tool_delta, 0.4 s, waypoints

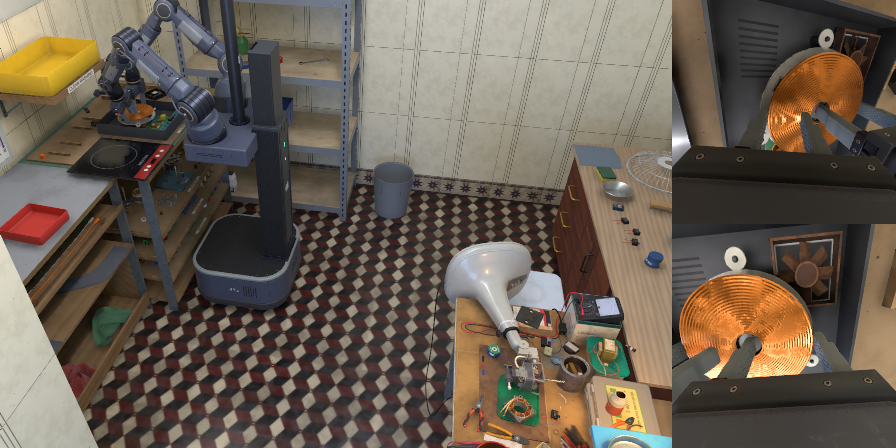R -914 1237 2456, 1 100 3, 18 -3 98, 73. L -935 1230 2350, 7 92 37, 17 -38 91, 42. Base. Camera 1316, 0 62 79, 100 -1 0

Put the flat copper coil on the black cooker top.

R500490495504500499499 L499511493497500500499 B500500500
